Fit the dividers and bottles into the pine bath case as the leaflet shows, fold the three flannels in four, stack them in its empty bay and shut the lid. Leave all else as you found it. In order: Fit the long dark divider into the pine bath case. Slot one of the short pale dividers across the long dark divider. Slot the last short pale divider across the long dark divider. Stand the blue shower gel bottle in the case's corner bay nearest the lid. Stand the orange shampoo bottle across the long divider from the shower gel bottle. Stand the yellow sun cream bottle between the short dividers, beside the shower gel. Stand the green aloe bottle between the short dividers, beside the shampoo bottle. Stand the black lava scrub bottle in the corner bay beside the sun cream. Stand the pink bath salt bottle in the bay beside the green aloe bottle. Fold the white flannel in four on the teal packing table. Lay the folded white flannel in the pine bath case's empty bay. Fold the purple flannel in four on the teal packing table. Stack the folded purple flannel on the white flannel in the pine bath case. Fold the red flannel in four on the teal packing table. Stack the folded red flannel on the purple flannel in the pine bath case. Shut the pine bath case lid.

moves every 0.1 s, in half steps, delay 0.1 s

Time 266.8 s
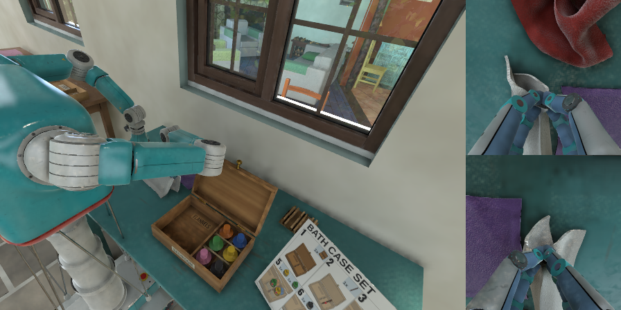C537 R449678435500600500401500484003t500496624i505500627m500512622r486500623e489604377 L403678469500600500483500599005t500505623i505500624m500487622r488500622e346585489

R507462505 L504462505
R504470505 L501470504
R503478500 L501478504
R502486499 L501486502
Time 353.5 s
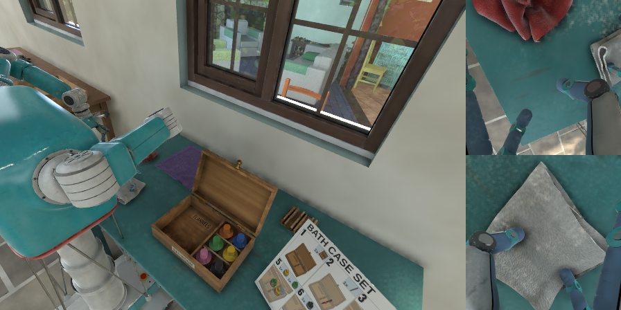C537 R394696428500600499409500542063t500463623i596500609m500538623r404500608e450599410 L352668470523597489596476489045t500529623i596500608m500471624r404500609e274585482

Rt500505500m500495500
Rt500505500m500495500
R500502497t500505500m500495500
Rt500506500m500494500
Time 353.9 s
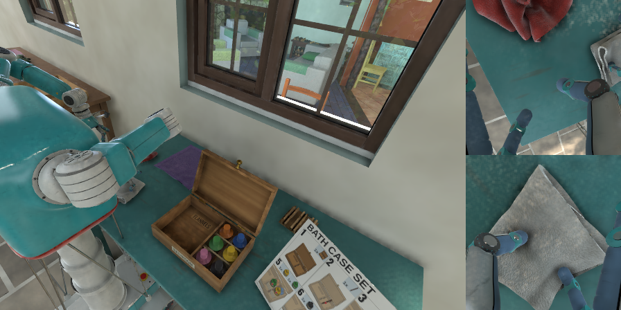C537 R394697429500600499409500542054t500468623i596500609m500535623r404500608e450600410 L352668470523597489596476489045t500529623i596500608m500471624r404500609e274585482

Rt500506500
Rt500506500m500494500
R500502500t500506500m500494500
Rt500506500m500494500
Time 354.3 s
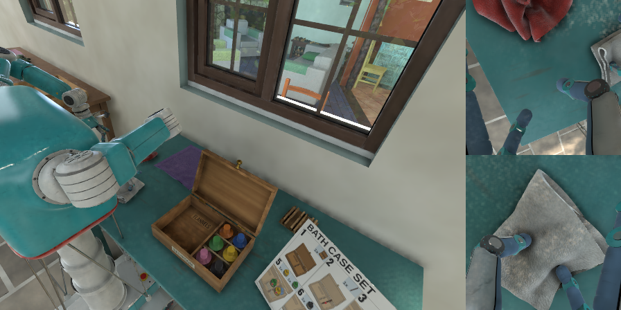C537 R394697428500600499409500542045t500473624i596500609m500531624r404500608e450600410 L352668470523597489596476489045t500529623i596500608m500471624r404500609e274585482

Rt500507499m500494499
Rt500507499m500494499
Rt500506499m500494499
Rt500506500m500495500
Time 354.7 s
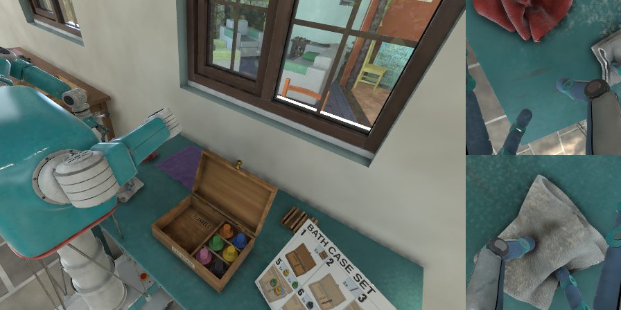C537 R394697429500600499409500542035t500479623i596500609m500527623r404500608e450600410 L352668470523597489596476489045t500529623i596500608m500471624r404500609e274585482

Rt500505500m500495500
Rt500506500m500495500
Rt500502499m500494499
Rm500493499
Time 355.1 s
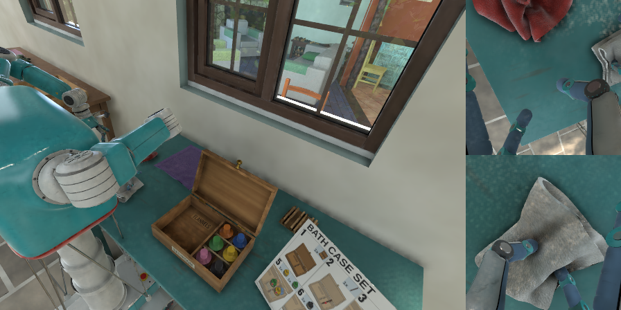C537 R394697429500600499409500542029t500483624i596500609m500525624r404500608e450600410 L352668470523597489596476489045t500529623i596500608m500471624r404500609e274585482

Rt500507497m500492497
Rt500515493i498500502m500480491r503500502
Rt500522487i495500504m500471483r505500504
Rt500521487i493500505m500471482r505500505
R500502497i494500505m500475484r505500504
